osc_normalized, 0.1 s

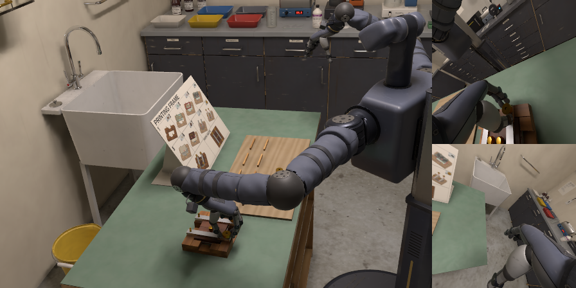R 537 -246 293, 0 0 -100, 100 0 0, 96, tips 15 -12 123, 21 106 124, 4 106 125, -13 107 122, -28 104 102. L 226 566 56, 0 0 -100, 60 80 0, 22, tips 16 -27 125, 24 -64 126, 6 -63 125, -9 -42 56, -22 -41 51. Base. Camera -607 1228 966, 68 -54 -50, -65 -75 -8

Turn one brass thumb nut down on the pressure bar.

[0.000, 0.000, 0.000, 0.000, 0.000, 0.000, -1.00, 0.000, 0.000, 0.000, 0.000, 0.000, 0.000, 0.000, 0.000, 0.000, 0.000, 0.000, 0.000, 0.000, 0.000, 0.000, -0.002, 0.000, 0.005, 0.000, 0.001, 0.304, 0.30, 0.000, 0.011, 0.000, 0.001, -0.026, -0.003, 0.000, -0.018, -0.002, -0.003, -0.003, 0.013, 0.005, -0.001, 0.006, 0.000, 0.000, 0.000]
